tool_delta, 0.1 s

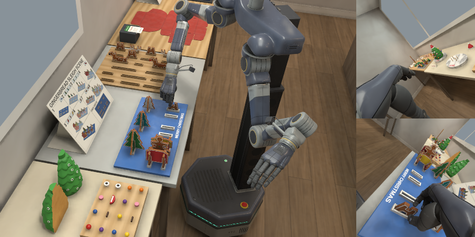R 43 1261 1562, 3 100 -6, -22 -5 -97, 11, tips 16 28 125, 15 65 125, 7 44 71, -10 40 65, -22 40 58. L 326 959 813, -33 88 -35, 60 48 64, 96, tips 15 12 123, 21 -106 124, 4 -106 125, -13 -107 122, -28 -104 102. Base. Camera 2128, 4 66 75, 100 -6 0

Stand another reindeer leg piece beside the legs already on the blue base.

R501500484500500500499t500500500i500500500m500500501r500500501l500499501 L500500500500500500500 B500500500
